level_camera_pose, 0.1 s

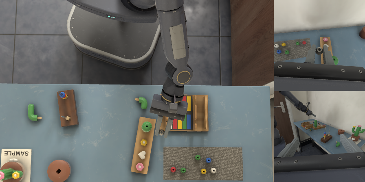R -518 1157 447, 77 11 -63, -62 -11 -77, 110. L 79 1264 34, -20 57 -80, -97 0 25, 18. Base. Camera 1434, 0 99 13, 100 0 0
R371789362577511437438489423110 L520816258480557420403500525018 B500500500

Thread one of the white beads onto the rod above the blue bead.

R371789362576511437437489423110 L507813263476557421404500529015
